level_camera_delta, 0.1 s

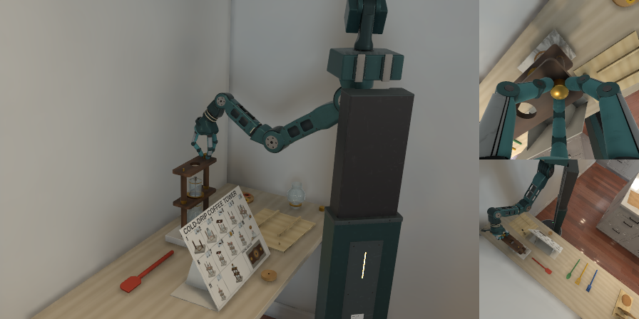R -115 764 2083, -1 100 0, 99 1 -17, 22, tips 0 -18 150, 16 9 151, -18 10 152. Base. Camera 1094, 1 35 94, 100 -3 0

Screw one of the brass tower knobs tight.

R500499499500455499501t500499500i501500500m499501500 B500500500
